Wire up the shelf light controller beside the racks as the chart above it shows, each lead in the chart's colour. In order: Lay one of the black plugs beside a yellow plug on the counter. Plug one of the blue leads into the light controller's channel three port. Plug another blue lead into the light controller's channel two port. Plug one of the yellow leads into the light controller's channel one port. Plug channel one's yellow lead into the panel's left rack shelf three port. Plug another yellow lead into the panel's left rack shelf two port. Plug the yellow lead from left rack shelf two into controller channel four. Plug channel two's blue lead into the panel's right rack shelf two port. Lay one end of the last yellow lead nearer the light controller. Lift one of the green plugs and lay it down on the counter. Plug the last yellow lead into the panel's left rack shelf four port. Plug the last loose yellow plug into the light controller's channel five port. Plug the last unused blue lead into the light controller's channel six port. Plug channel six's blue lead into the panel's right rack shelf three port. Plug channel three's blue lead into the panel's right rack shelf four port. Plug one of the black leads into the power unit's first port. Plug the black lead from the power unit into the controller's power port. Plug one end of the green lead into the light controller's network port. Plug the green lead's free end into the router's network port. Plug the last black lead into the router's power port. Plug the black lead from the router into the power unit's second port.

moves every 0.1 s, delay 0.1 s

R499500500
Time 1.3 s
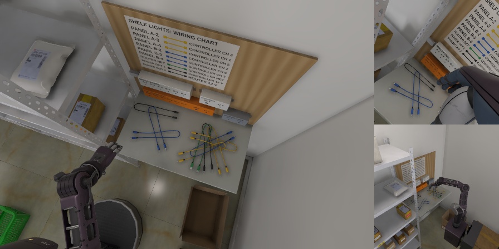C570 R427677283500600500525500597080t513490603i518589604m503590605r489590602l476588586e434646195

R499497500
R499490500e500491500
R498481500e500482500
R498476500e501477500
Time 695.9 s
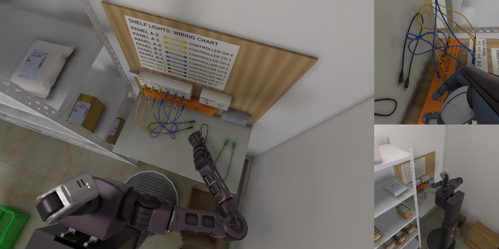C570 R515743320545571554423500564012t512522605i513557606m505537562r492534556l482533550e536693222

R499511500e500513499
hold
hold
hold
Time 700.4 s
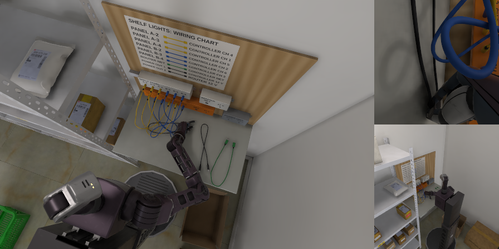C570 R503777344567570525472492596001t510529605i513549606m505537560r492533554l482533548e511747251

hold
Rt502508498i502489497m500500497r500500498l500500498
R499499500t502507498i502491497
Rm500500499r500501499l500501499
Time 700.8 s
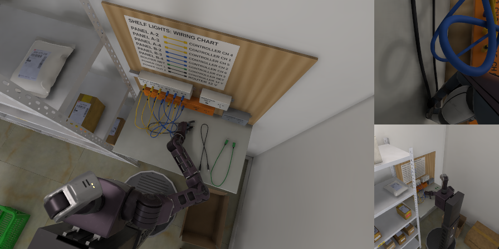C570 R503777344567570524473493596001t511529605i513548607m505537557r492533552l483533547e511747251

R499499500
R499497500m500500501
R500495500500499500500
R502492499499495499500
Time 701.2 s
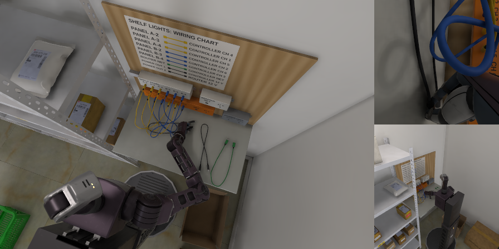C570 R503777344567570524473493596001t511528605i514548606m505537556r492534551l482534546e511747251

R504491498498491499500
R503493498498493499500
hold
hold
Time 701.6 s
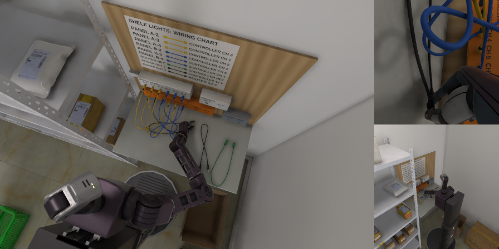C570 R505774343565570529465495593001t511528605i514548606m505537557r492534551l482534546e515743250

hold
R510490496498492498500
R522481492496485497500
R534476489496481496500
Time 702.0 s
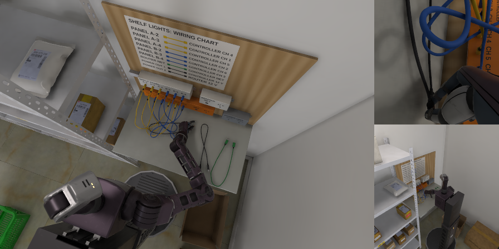C570 R505773343565570530461496592001t511528605i514548606m505537557r492534551l482534546e517742249

R539479488495481497500
R544480488495481496500t501510497
R547481489495481496500i501490497r500501499
R548483490495481497500t501511497i501489497m500500499l500500499
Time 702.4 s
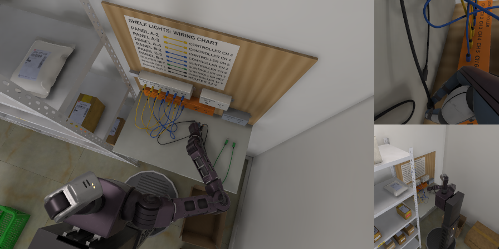C570 R520765339559569541439505579001t511528605i514548606m505537557r492534551l482534546e531723241

R547485492496483498500t502511497i501488496m500501498r500501498l500501499
R544487494496484497500m500500498
R542489497496484497500m500500498r499501498l500501499
R536491502496482497500t502510497i502491497m500500499
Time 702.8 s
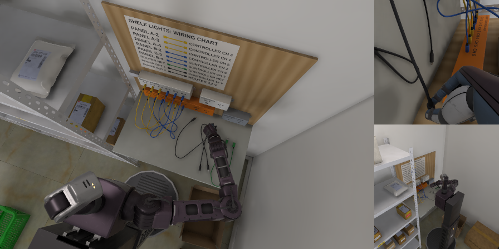C570 R539759335551570550422512562001t511528605i513547606m505537555r492535549l482535545e537706236

R532492507496481497500i502490497
R523494510496483497500i502491497m500500501r500500501
R514496511497487497500i501490497l500499500
R505498508498491498500
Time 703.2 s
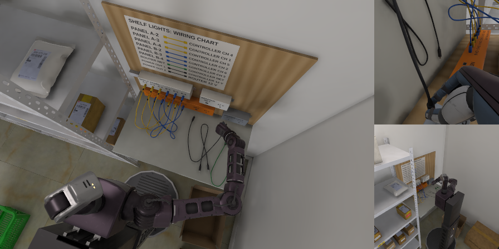C570 R552756337541571557410518541001t511529605i514548607m505537554r491536548l482535544e536707242

Rt501508498i500492497m500500501r500499501l500499501
R499499500m500500501
hold
Ri501492498m500500501r500500501l501500501
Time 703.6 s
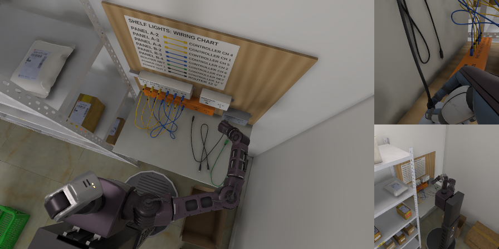C570 R554755339537572559408520533002t511528605i513548606m505537556r491535550l482534545e536708247

hold
R499500500502503499500
R499500501505505497500
R498500501507506497500
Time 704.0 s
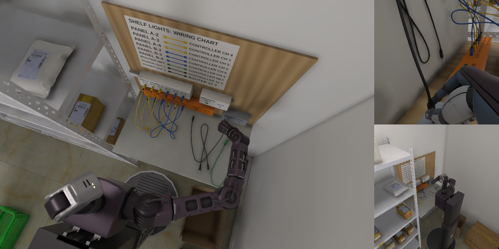C570 R554755339538571559408520534001t511529605i513548607m505537556r491535550l482534546e536708246

R498499501506506497500
R498499500504504498500
hold
hold
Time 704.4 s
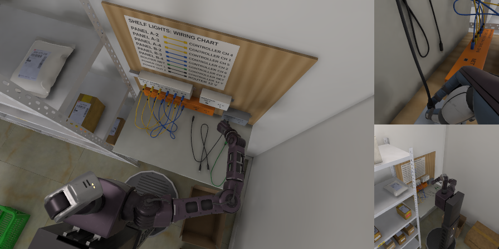C570 R554755340545565561412521543001t511529605i513548607m505537556r491535551l482534546e536708243

hold
R500499501498498501500t502510497i502488496
R501498502497496502500t501511497m500500499r500500499l500500499
Ri502488496m500500498r500500498
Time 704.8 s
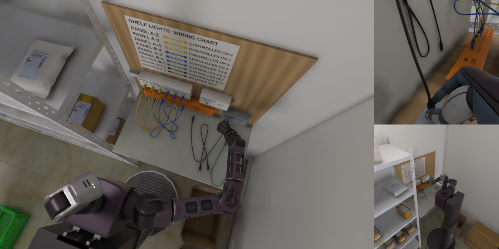C570 R554755340545565561412521542001t511529605i513548607m505537556r491535551l482534546e536708243

R500499501t502512496
R499499501m500500498r500501498l500501499
R499499501
R500499502499499500500
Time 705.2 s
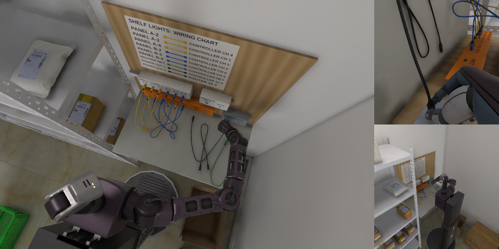C570 R555755340542567561410520539001t510529605i513548606m505537555r492535549l482534544e536708245

R500499502
R500499502500498500500
R500499502500497500500
R500499503500497500500i502487496l500500499
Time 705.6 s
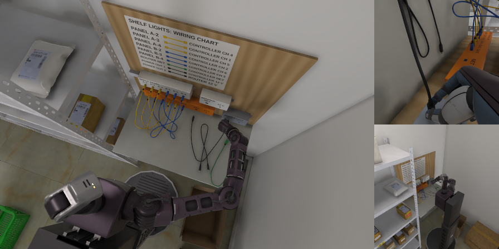C570 R555755341541568561410520538001t511529605i513548606m505537554r492536548l482535544e536709246

R500499503499497500500t502514496i503486495r500500499
R500499503t501516495i503484494m500501499
Rt501518494i503482493
Rt502520493i502481492
